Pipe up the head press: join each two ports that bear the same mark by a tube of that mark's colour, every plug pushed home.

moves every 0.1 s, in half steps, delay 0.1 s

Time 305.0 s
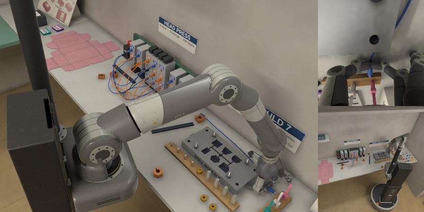C541 R632776444520597489581490557000t500488657i530610669m500508660r470602674e553636435

R492448499498498501500i500492504
R484418504497494500500t500519487i500494503m500470477r500498501
R474402521496490498500t500516489i500493504m500474481r500497501
R467402543495486496500t500516490i500494503m500474482r500498501
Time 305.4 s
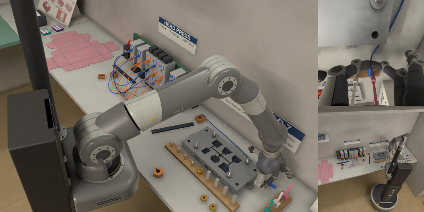C541 R629763444521597488579490560000t500488658i530600674m500508660r470600675e547622436

R465404557495482493500t500518488i500496502m500471479
R461402562494482492500t500520486i500499500m500469475r500498500
R461402562494482492500t500522484i500500499m500466472r500499500
R461404562495480493500m500466471
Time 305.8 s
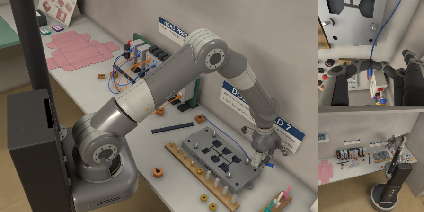C541 R622741456528595488570488570000t500488658i530595676m500508661r470597676e532605441

R464406563495478493500i500499500r500498501
R462406564496478491500
R459410566497476490500
R459412569497472490500
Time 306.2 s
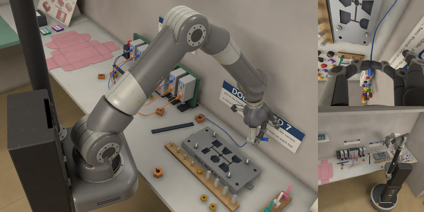C541 R613720471537593491556485581000t500488658i530595676m500508661r470595676e517592442

R460414571499468488500t500521485m500467473
R456418573498466487500
R465438557499472488500t500522483m500466471
R484472526
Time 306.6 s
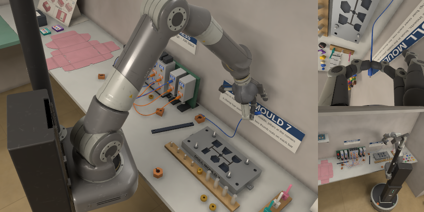C541 R604702486546589501533482593000t500488658i530594676m500508661r470595677e504583440

R501496504
Rt500520486i500498501m500469476r500498501
Rt500517489i500493503m500473481r500495502
Rt500514491i500492503m500478485r500494502
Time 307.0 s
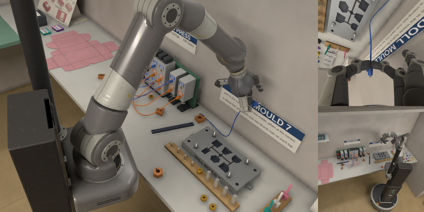C541 R604700488547588502530482594000t500488658i530594677m500508661r470594677e504583440

Rt500511493i500496502m500481488r500497501
Ri500502499r500500499
Ri500505498r500503499
hold
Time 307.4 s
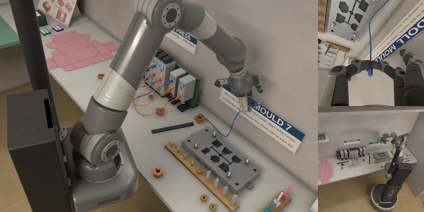C541 R603700488547588502530482593000t500488659i530589678m500508661r470590678e504583440

Ri500503499r500503499
Re507500493
Re514500482
Re520500476
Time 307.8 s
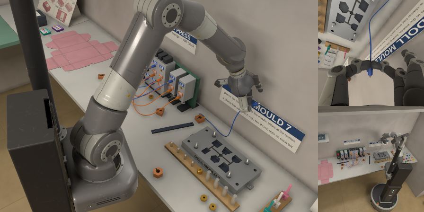C541 R603700488547588502530482593000t500488659i530593677m500508661r470593677e506583438

Re521500475
R500500500e520500476
Re520500476
Re521502475
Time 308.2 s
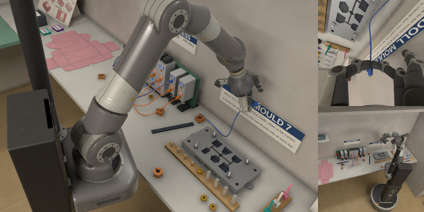C541 R603700488547588502530482593000t500488659i530594677m500508661r470593677e510583432

Re523504474
Re523504474
Re523504474
Re523506474
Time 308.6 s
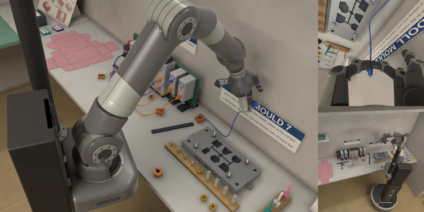C541 R603700488547588502530482593000t500488659i530594677m500508661r470593677e515584427

Re523508471
Re525508470
Re526510471
Re526512471
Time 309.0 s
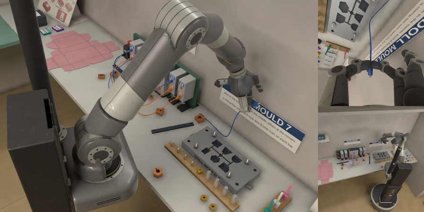C541 R603700488547588502530482593000t500488659i530594677m500508661r470593677e520586420

Re528514470
Re529514469
Re529516469
Re529520469
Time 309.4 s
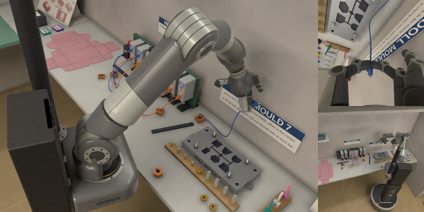C541 R603700488547588502530482593000t500488659i530594677m500508661r470593677e527589414

Re531522468
Re531524468
Re532528469
Re534532468
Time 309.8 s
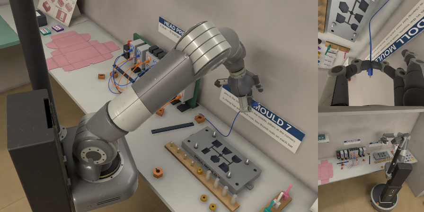C541 R603700488547588502530482593000t500488659i530594677m500508661r470593677e533594407

Re534534468
Re535536470
Re533538471
R498500501500498500500e532540472
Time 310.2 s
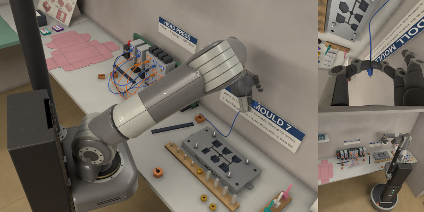C541 R603700488547588502530481593000t500488659i530594677m500508661r470593677e541602400

R485478523501486494500e514520482
R468448558502468489500e492488496
R454430580504458485500e480474502
R450428585506452484500t500513492i500501499m500479486r500501499e482478498
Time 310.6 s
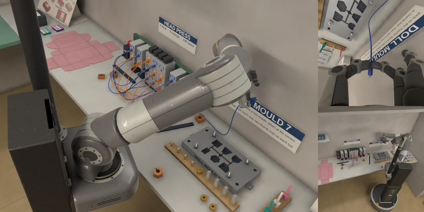C541 R599692497551585511514479597000t500488659i530593677m500508661r470593677e541602398

R455432581507452485500t500515490m500476483e487486492
R458430579510454486500t500517488m500473480e493492493
R457426577509460489500t500519486m500470476e493494497
R458420575507468490500t500521484m500467473e493492507
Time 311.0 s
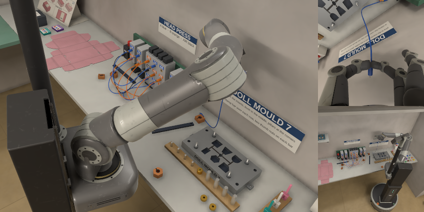C541 R589677515552578534477475594000t500488658i530594676m500508661r470594676e538599397

R461416572507476493500t500523483m500465471e491490519
R462412567505484497500t500521485i500499501m500467474r500499501e487486529
R461406562502492499500t500518487i500498501m500471478r500498501e482480540
R462402560502496499500t500515490i500495502m500475483r500495502
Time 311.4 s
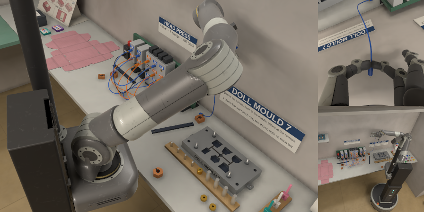C541 R580657531549575545462473588000t500489659i530594676m500509661r470594676e535596403

R455404550t500512492m500480487r500496502
R440408533501500502500i500499501m500481487r500499501
R421428500500502503500i500502499r500502499e461468504
R407458463499502506500e462468471
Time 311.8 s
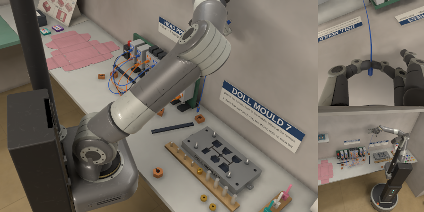C541 R568637540549575545461472588000t500488659i530591678m500508661r470591678e527589409

R407488436497502507500t500513491i500503499m500478485r500503499e463470445
R412506422496504508500t500516489m500475482e468476434
R415516419496504508500t500518488m500472479e475484431
R412518418496502508500t500520486m500469476e481492432
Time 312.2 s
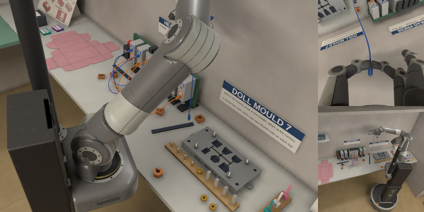C541 R548634526546578543464472589000t500488659i530594676m500508661r470594677e520583396

R412516415496502508500t500522484m500466472e485498434
R413516417496504508500t500523483m500465470e491504440
R412522422496504508500t500523482
R410530429494502509500
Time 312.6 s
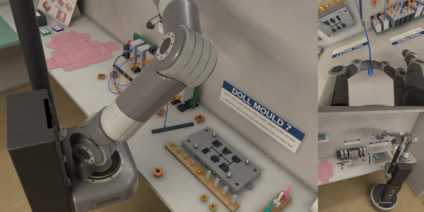C541 R528638509543580541467472590000t500489659i530595677m500509661r470594677e518584382

R407544446494502512500
R408562468494502512500
R418578499495502511500
R431588527497500512500
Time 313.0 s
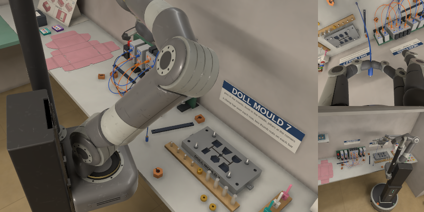C541 R508649499538584538470472591000t500489659i530595677m500509661r470594677e518584383

R446594548497500512500
R461594562495498511500
R469584564497498510500
R477572561501496509500
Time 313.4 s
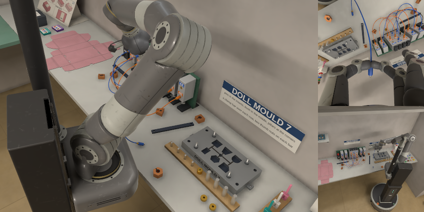C541 R497669510532588535471473592000t500489659i530595677m500509661r470594677e513579402

R481566556501496509500e469488569
R486562552500496507500e453484565
R488556553502496506500e471496563
R490552551502496506500
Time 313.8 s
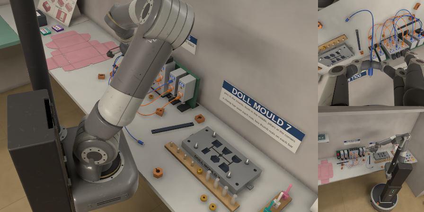C541 R493683523527590535471473592000t500489659i530595677m500509661r470594677e506577418

R495556555500494507500
R494566563500492507500
R494574573500492507500
R495578582500490507500e545568593
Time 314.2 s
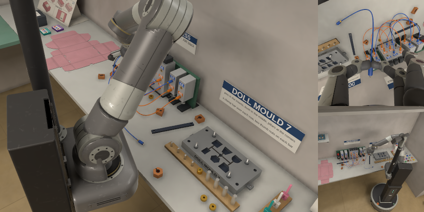C541 R491696536521591536468472591000t500489659i530595677m500509661r470594677e512586436

R500582586502488506500e544578592
R504582591502488506500e536582588
R504582591502488506500e528586581
R506582591502486506500
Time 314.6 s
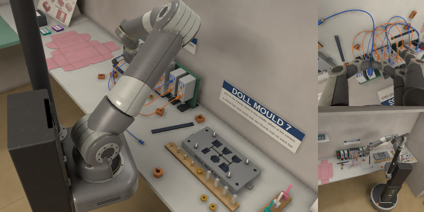C541 R490713555514592537462471588000t500489659i530595677m500509661r470594677e520603455

R514582588502482506500
R529582585503476505500
R544578575505474504500
R558564560507472503500
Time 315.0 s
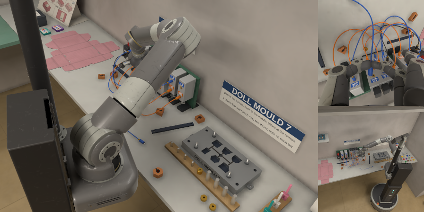C541 R494730574505592538451469581000t500489659i530595677m500509661r470594677e525623468

R558546547507476503500e543576501
R549524534504486502500
R534510523
R515502511t500522483m500465471
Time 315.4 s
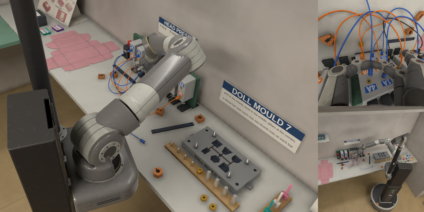C541 R504738584498591541440466573000t500489659i530595677m500509661r470594677e530635469

Rt500519486i500497501m500469476r500497501
Rt500516489i500494502m500473481r500494502
R502500499t500513491m500478485
Ri500515493m500479486r500514493
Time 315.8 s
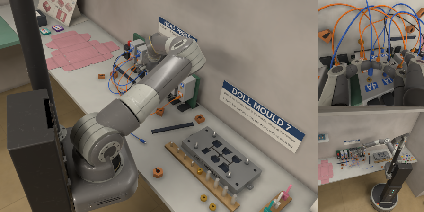C541 R505739585498591541441466573000t500489659i530591678m500508661r470591678e530636469

Ri500521489r500521489
Ri500521488r500521489
Ri500520486r500520487
Ri500517488r500517488
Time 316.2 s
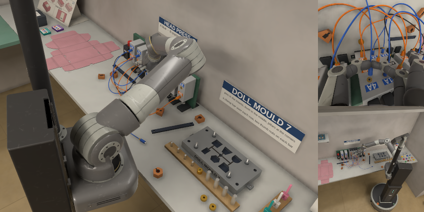C541 R505739585498591541441466573000t500489659i530610668m500509662r470610668e530636469

Rr500514489
Ri500507494
hold
hold
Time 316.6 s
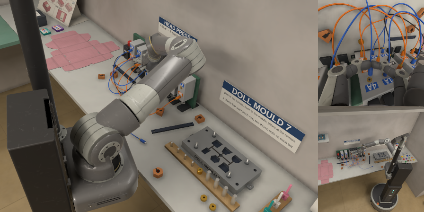C541 R505739585498591541441466573000t500489659i530625657m500509662r470625657e530636469

hold
hold
hold
hold
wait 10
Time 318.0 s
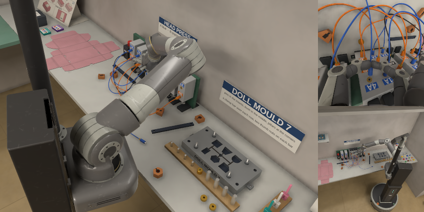C541 R505739585498591541441466573000t500489659i530626656m500509662r470626656e530636469

hold
hold
hold
hold
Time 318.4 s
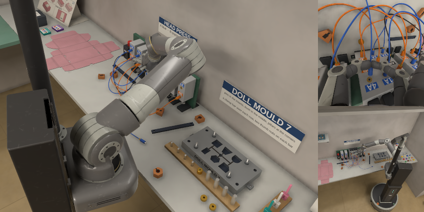C541 R505739585498591541441466573000t500489659i530626656m500509662r470626656e530636469

hold
hold
hold
hold
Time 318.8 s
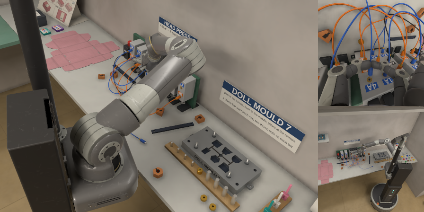C541 R505739585498591541441466573000t500489659i530626656m500509662r470626656e530636469

hold
hold
hold
R511502505
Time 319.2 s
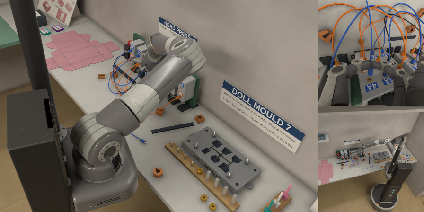C541 R505739585498591541441466573000t500489659i530626656m500509662r470626656e530636469

R520504510502500499500
R518502512
R510500507
R506498505
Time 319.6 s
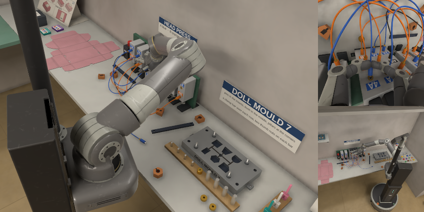C541 R509739587498591542440466573000t500489659i530626656m500509662r470626656e531637469

R508498504
R507494503
R506490501
R507486500
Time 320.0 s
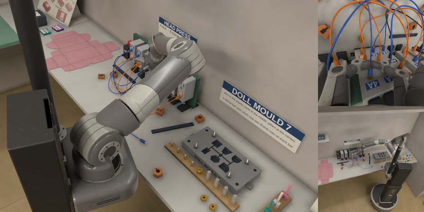C541 R508739587498591541440466573000t500488659i530626656m500508662r470626656e530637470

R509484499
R509482499
R509482499
R510480497
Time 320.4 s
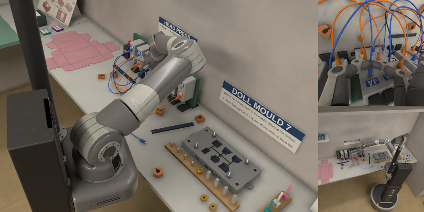C541 R509737586498591541440466573000t500488660i530626656m500509662r470626656e531636469

R512480499
R515484504
R517488507
R519490509
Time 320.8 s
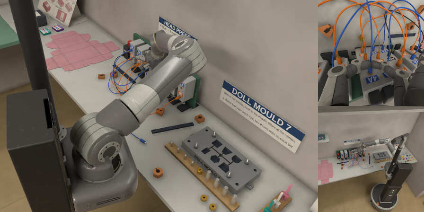C541 R509735586497591541440466573000t500488660i530626656m500509662r470626656e531635468

R521490512
R525490514
R528490515
R527492513
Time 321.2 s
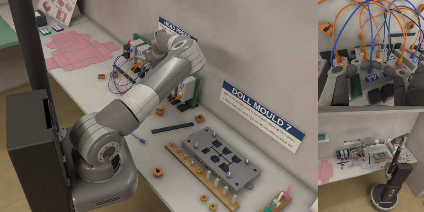C541 R510735587497591541440466573000t500488660i530626656m500509662r470626656e531636469

R528492515
hold
hold
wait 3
R530492515
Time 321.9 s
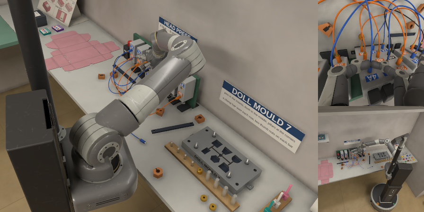C541 R510735587497591540440466573000t500487660i530626656m500509662r470626656e531636469

R532492514
hold
R532492514
hold
hold
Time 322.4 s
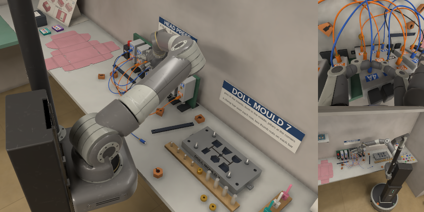C541 R510735587497591540440466573000t500487660i530626656m500509662r470626656e531636469

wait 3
R519494506
R506496498
R502498496e504496495
R502498496
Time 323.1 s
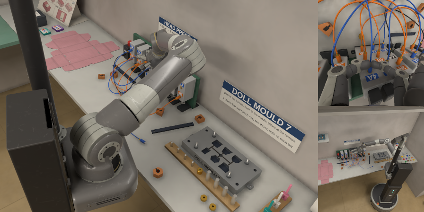C541 R510735587498591541440466573000t500488660i530626656m500509662r470626656e531635468

hold
R502496499
hold
hold
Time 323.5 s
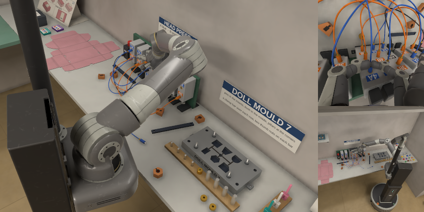C541 R510735587498591541440466573000t500488660i530626656m500509662r470626656e532636468

Rt500495497i500499501m500507497r500499501
Rt500488499m500514497
Rt500486498m500516496
R500500497t500490499m500511500
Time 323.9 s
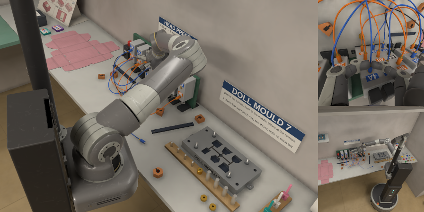C541 R510734587498591542440466573010t500482658i530625656m500516659r470625657e531635468

Rt500497499m500502501
Rt500501500
Rm500497501
hold
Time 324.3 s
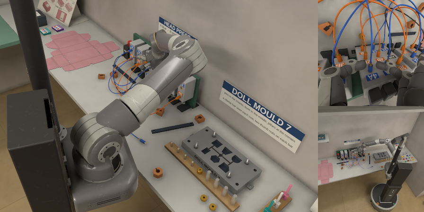C541 R510735586498591542440466573021t500477657i530625656m500521660r470625657e531635468

R500496497
R498490494
R495484489
R491482484
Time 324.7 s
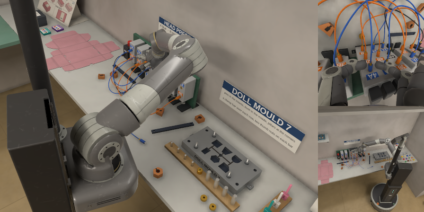C541 R510733585498591542440466573020t500477658i530625656m500520660r470625657e532633467

R486480480
R480478475
R471478467498502501500
R467480457498506501500
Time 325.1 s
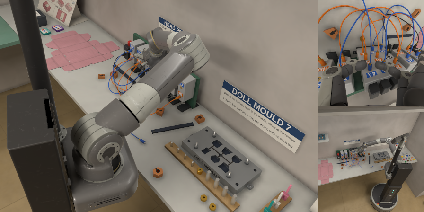C541 R505728580498591542441466573020t500477658i530625656m500520660r470625657e532627463

R466484448497510500500
R468486444496512498500e488454479
R475492441496518498500e486456480
R486500439494524499500
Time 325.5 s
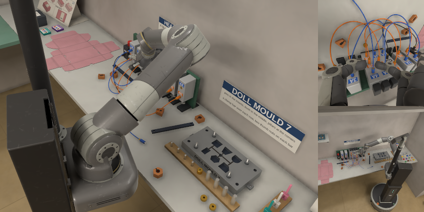C541 R499725568504592540449467579020t500477658i530625656m500520660r470625657e529616458

R492506437492528499500
R495510435490532497500
R495512432492532499500
R499512430492534499500e483474490
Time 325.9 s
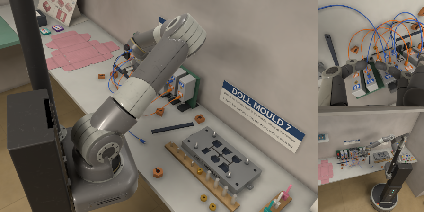C541 R497727553513593533468472591020t500477658i530625656m500520660r470625657e524608456

R502512430492534499500e487480492
R500512431490534500500
R497512431490534500500
R497512431490534500500
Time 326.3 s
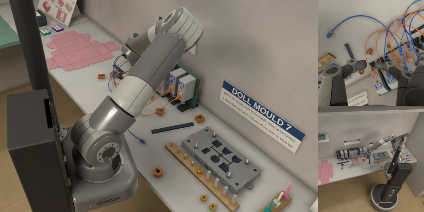C541 R497730537521595523493478597020t500477658i530625656m500520660r470625657e521603454

R500514431491534501500
R501516433491534501500
R499520434491532501500e505500497
R497530438492530503500e510510500
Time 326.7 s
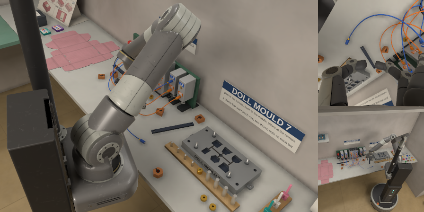C541 R497734522525596511519484597020t500477658i530625656m500520660r470625657e520601452

R499538444492528503500
R498542450492524503500
R496548456495520503500
R497554465497514502500
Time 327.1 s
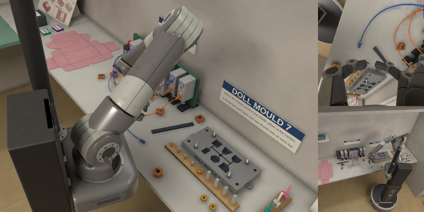C541 R497743511523597503537489592020t500477658i530625656m500520660r470625657e522605454

R497554475497510502500
R497548482498508501500
R497538485500506500500
R498532487500504500500e510526515
